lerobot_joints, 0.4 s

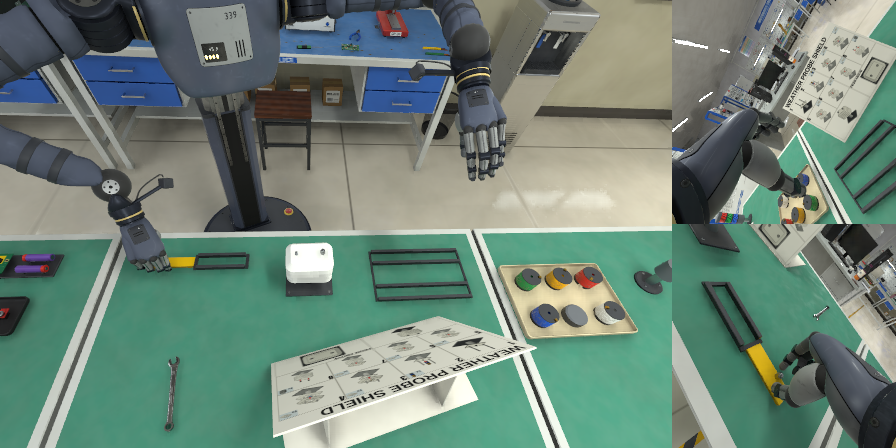R joints 63 75 -117 124 -1 -44 92, 372 -296 23, 0 0 -100, 99 12 0, 11, tips 15 28 125, 16 65 126, 6 44 75, -10 40 66, -21 39 60. L joints 109 74 -108 105 77 -34 0, 610 347 347, 42 10 -90, -77 56 -30, 92, tips 15 6 124, 21 -101 125, 4 -100 126, -12 -101 122, -27 -97 106. Torso joints 768. Camera 901 -137 763, -50 32 -80, 45 89 8
{"right_j1.pos": 63.1, "right_j2.pos": 74.7, "right_j3.pos": -117.5, "right_j4.pos": 124.2, "right_j5.pos": -1.2, "right_j6.pos": -43.7, "right_j7.pos": 92.1, "right_grip.pos": 12, "right_thumb_x.pos": 14.6, "right_thumb_y.pos": 28.1, "right_thumb_z.pos": 124.6, "right_index_x.pos": 15.6, "right_index_y.pos": 64.8, "right_index_z.pos": 125.7, "right_middle_x.pos": 6.1, "right_middle_y.pos": 43.5, "right_middle_z.pos": 74.6, "right_ring_x.pos": -9.6, "right_ring_y.pos": 40.2, "right_ring_z.pos": 66.4, "right_little_x.pos": -21.1, "right_little_y.pos": 38.7, "right_little_z.pos": 59.7, "left_j1.pos": 109.1, "left_j2.pos": 73.9, "left_j3.pos": -107.9, "left_j4.pos": 104.7, "left_j5.pos": 76.9, "left_j6.pos": -33.8, "left_j7.pos": 0.4, "left_grip.pos": 96, "left_thumb_x.pos": 14.6, "left_thumb_y.pos": 6.4, "left_thumb_z.pos": 124.3, "left_index_x.pos": 21.0, "left_index_y.pos": -100.7, "left_index_z.pos": 125.1, "left_middle_x.pos": 4.0, "left_middle_y.pos": -100.0, "left_middle_z.pos": 125.6, "left_ring_x.pos": -12.5, "left_ring_y.pos": -100.9, "left_ring_z.pos": 121.6, "left_little_x.pos": -27.0, "left_little_y.pos": -96.8, "left_little_z.pos": 106.1, "t1.pos": 768.0}

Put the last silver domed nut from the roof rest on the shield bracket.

{"right_j1.pos": 63.1, "right_j2.pos": 74.7, "right_j3.pos": -117.5, "right_j4.pos": 124.1, "right_j5.pos": -1.2, "right_j6.pos": -43.7, "right_j7.pos": 92.2, "right_grip.pos": 0, "right_thumb_x.pos": 14.9, "right_thumb_y.pos": 38.3, "right_thumb_z.pos": 124.8, "right_index_x.pos": 16.7, "right_index_y.pos": 53.9, "right_index_z.pos": 125.9, "right_middle_x.pos": 6.1, "right_middle_y.pos": 43.4, "right_middle_z.pos": 74.4, "right_ring_x.pos": -10.4, "right_ring_y.pos": 40.3, "right_ring_z.pos": 66.2, "right_little_x.pos": -20.8, "right_little_y.pos": 38.7, "right_little_z.pos": 59.5, "left_j1.pos": 109.1, "left_j2.pos": 73.8, "left_j3.pos": -107.9, "left_j4.pos": 104.6, "left_j5.pos": 76.9, "left_j6.pos": -33.8, "left_j7.pos": 0.4, "left_grip.pos": 95, "left_thumb_x.pos": 14.6, "left_thumb_y.pos": 6.3, "left_thumb_z.pos": 124.3, "left_index_x.pos": 21.0, "left_index_y.pos": -100.7, "left_index_z.pos": 125.1, "left_middle_x.pos": 4.0, "left_middle_y.pos": -100.2, "left_middle_z.pos": 125.5, "left_ring_x.pos": -12.4, "left_ring_y.pos": -100.4, "left_ring_z.pos": 121.4, "left_little_x.pos": -27.6, "left_little_y.pos": -99.8, "left_little_z.pos": 104.9, "t1.pos": 768.0}
